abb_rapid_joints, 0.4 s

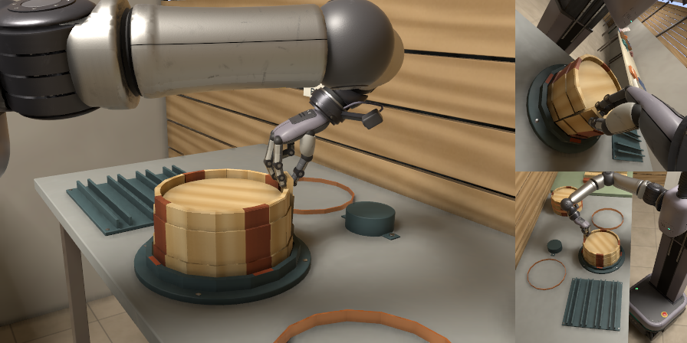R joints 104 76 64 82 -44 -90 -113, 409 -328 124, 3 11 -99, -37 92 9, 4, tips 13 30 104, 20 47 106, 5 47 105, -9 37 47. Torso joints 773. Base. Camera -383 -457 380, 93 21 -29, 22 -98 0
MoveAbsJ [104.1,76.0,64.0,81.6,-43.8,-90.0,-113.1], vmax, fine, tool0;
g_MoveTo 4.2;
Set_thumb [12.7,29.9,104.5];
Set_index [19.9,46.5,105.5];
Set_middle [4.9,47.0,105.2];
Set_ring [-9.0,36.6,46.8];
Set_torso [773.1];
Set_base [0.0,0.0,0.0];

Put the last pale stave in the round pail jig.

MoveAbsJ [104.6,76.8,63.6,84.9,-46.4,-87.4,-111.4], vmax, fine, tool0;
g_MoveTo 0.0;
Set_thumb [13.8,42.8,100.1];
Set_index [18.5,39.6,103.0];
Set_middle [4.7,43.2,103.3];
Set_ring [-9.0,36.7,46.9];
Set_base [0.1,0.1,0.0];
